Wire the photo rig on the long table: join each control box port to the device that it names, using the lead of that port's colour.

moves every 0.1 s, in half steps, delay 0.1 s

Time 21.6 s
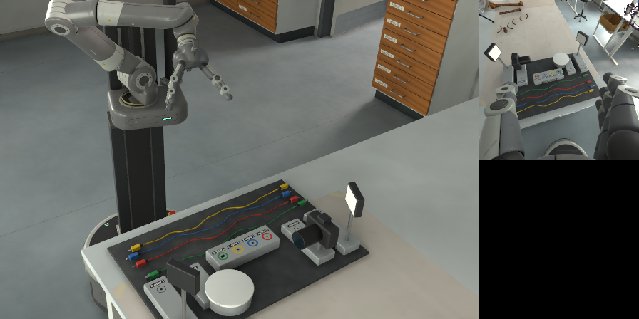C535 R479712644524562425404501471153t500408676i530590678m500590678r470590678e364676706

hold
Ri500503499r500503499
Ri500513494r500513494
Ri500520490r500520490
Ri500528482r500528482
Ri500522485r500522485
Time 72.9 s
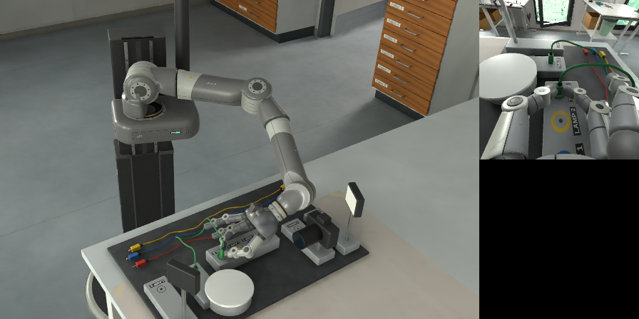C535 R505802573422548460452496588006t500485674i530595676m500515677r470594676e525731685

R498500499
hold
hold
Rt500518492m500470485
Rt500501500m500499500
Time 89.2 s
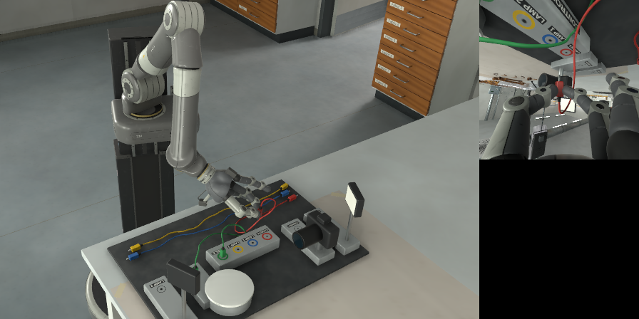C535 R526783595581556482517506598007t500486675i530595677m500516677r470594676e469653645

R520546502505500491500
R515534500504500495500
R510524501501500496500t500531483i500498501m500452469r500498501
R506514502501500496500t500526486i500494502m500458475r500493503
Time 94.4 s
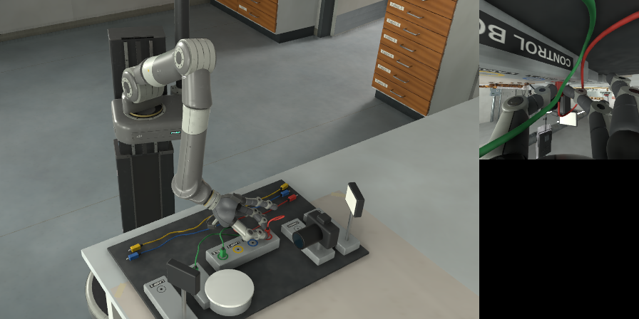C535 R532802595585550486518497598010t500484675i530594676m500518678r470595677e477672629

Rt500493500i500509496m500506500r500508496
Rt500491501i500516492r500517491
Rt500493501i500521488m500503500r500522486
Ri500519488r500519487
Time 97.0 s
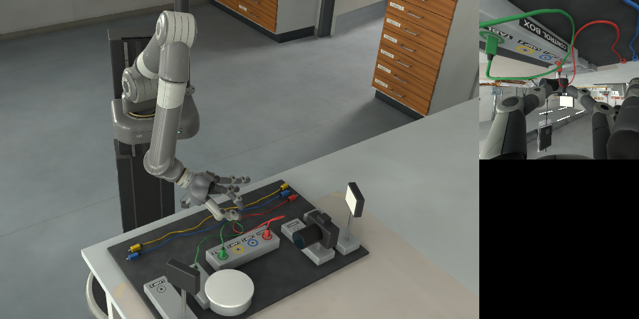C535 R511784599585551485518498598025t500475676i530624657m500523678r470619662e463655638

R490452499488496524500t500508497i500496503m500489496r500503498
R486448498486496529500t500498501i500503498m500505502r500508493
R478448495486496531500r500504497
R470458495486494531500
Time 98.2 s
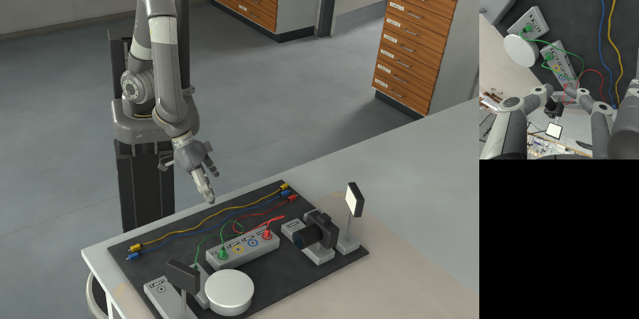C535 R489766593541588474493531595021t500477676i530625657m500521678r470625657e445632676

R442504483493490535500
R442504483493490535500e526504511
R442506485495492534500e542508512
R442506485497492535500e561514511
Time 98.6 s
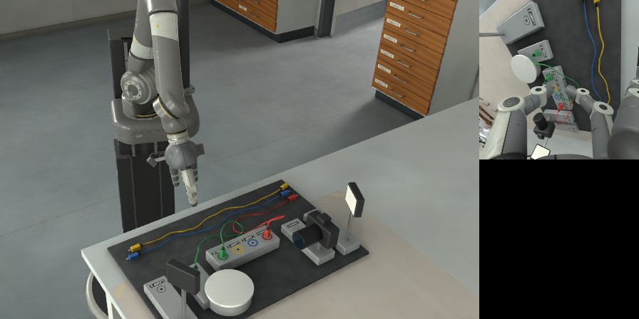C535 R475767590520594471477533592021t500477676i530625657m500521678r470625657e447632678

R440506483498490537500e578520513
R438506484498490537500e591528511
R437510486499490535500e602536510
R440516485499490535500e607548501
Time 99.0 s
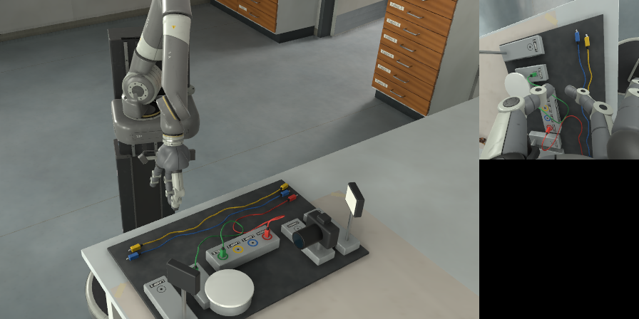C535 R462768587498595470462527589021t500477676i530625657m500521678r470625657e461636681

R442526483501490536500e609558493
R446544485502490534500e607570480
R451558488501492530500e593572467
R463568492501494523500e566562458
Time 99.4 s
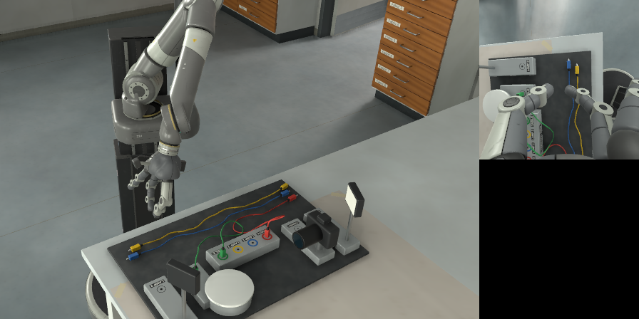C535 R449774583476592469449515585021t500477676i530625657m500521678r470625657e483648679

R476574496501496517500
R486576498501498511500
R492572499500498506500
R494564500500498506500
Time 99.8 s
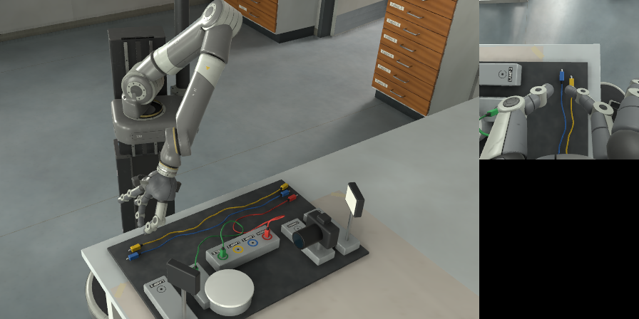C535 R442790581464588469445507583021t500477676i530625657m500521678r470625657e495661668

R494554500501498504500
R498542499501498503500
R498528499
R498518499
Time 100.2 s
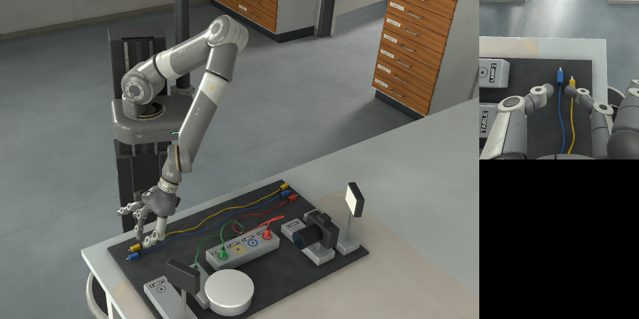C535 R441802581461587469444504583021t500477676i530625657m500521678r470625657e499669661

R500510500499500502500
hold
R500502500
hold
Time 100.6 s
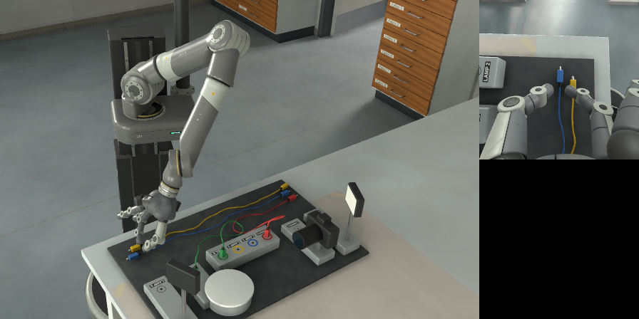C535 R441805581460586469444504582021t500477676i530625657m500521678r470625657e501671659

hold
hold
hold
R486500504506500502500
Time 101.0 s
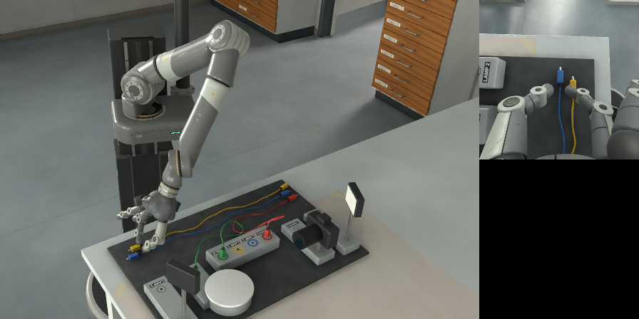C535 R441805581460586469444504582021t500477676i530625657m500521678r470625657e501671659

R468502507511500506500
R455504509513500511500
R451506509517500512500
R460510508514500509500
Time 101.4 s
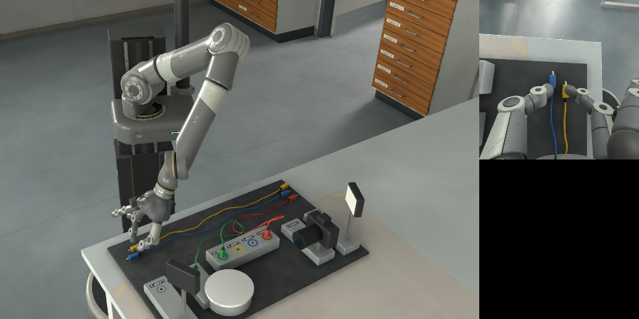C535 R435806583456586475443495582021t500477676i530625657m500521678r470625657e501674656

R471514505509500505500
R486514504505500504500
R497510501
hold
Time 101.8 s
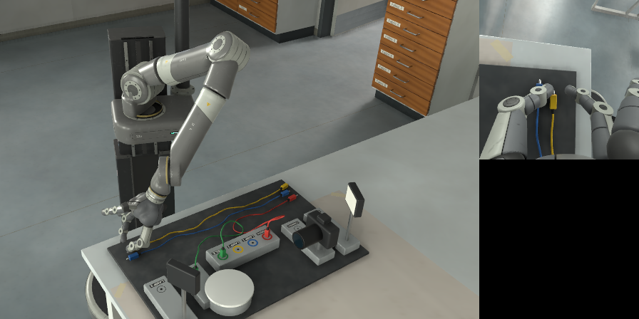C535 R428809584452586482444486582021t500477676i530625657m500521678r470625657e501678652

hold
R499500497
R501500496
R504500493
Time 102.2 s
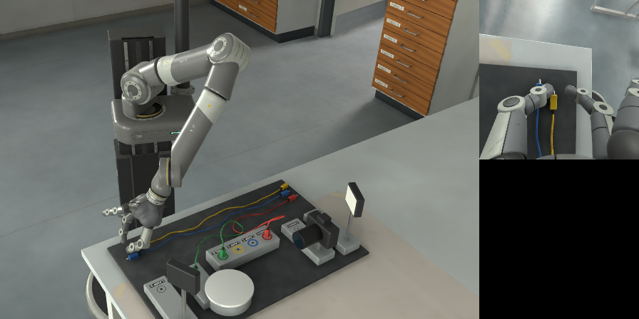C535 R428809584452586482444486582021t500477676i530625657m500521678r470625657e502678651

R507500492
R511500487
R512500483t500499500
R512500483
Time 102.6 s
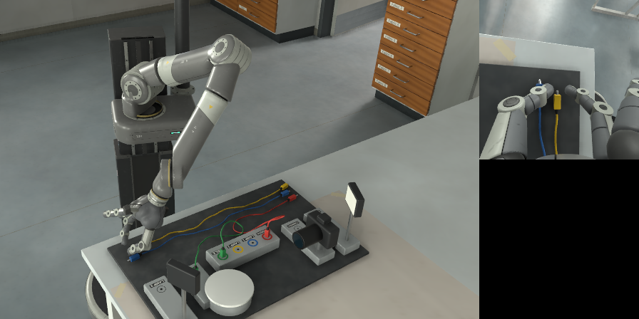C535 R430809582452586482444486582021t500477676i530625657m500521678r470625657e503680651

R509498486
R504492495
R502486501498500499500
R513484500495500496500
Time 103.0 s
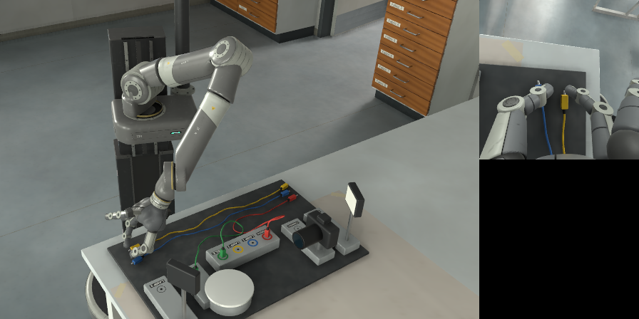C535 R432808579452586482444486582021t500477676i530625657m500521678r470625657e503681652

R529486495490500493500
R539490491486500491500
R540496492486500491500
R534498492488500492500
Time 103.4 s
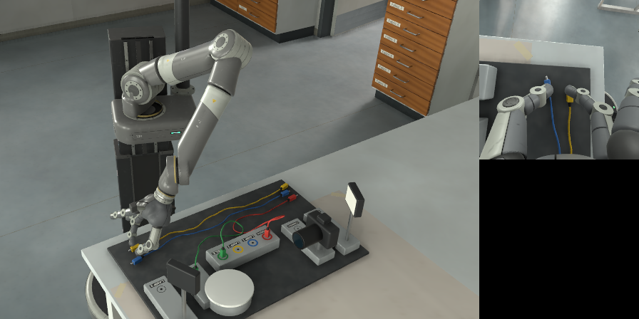C535 R437806578456586476444494582022t500476676i530625657m500521678r470625657e503677656

R525500493492500493500
R516500497495498496500
R509500499
R504500499498500499500
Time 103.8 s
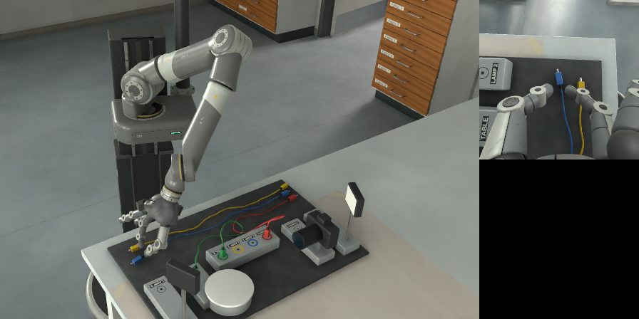C535 R443805577460587470443503582022t500476676i530625657m500521678r470625657e503674658

R503500499
hold
hold
hold
R489504496500490500500
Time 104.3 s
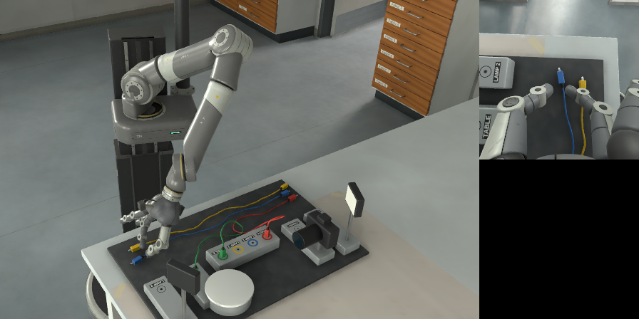C535 R444805576460586469443503582022t500476676i530625657m500521678r470625657e503674659

R477510493501480498500
R468516490501474498500
R468516488500472500500
R482516492500482500500
